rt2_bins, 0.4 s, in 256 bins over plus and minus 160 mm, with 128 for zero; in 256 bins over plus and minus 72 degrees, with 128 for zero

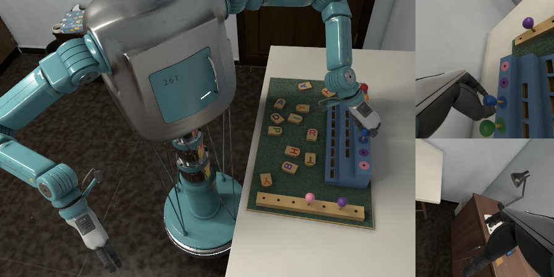R 367 -406 237, 0 0 -100, 100 0 0, 96, tips 15 -12 123, 21 106 124, 4 106 125. L 444 454 147, -4 34 -94, -100 -9 1, 13, tips 15 -26 124, 15 -64 125, 6 -44 63. Camera 861 -284 1086, -58 25 -77, 52 84 -12

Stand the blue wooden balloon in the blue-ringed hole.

0 128 128 128 128 128 128 0 128 128 128 128 128 128 128 128 128 128 128 132 128 128 128 211 127 140 131 127 116 131 128 128 128
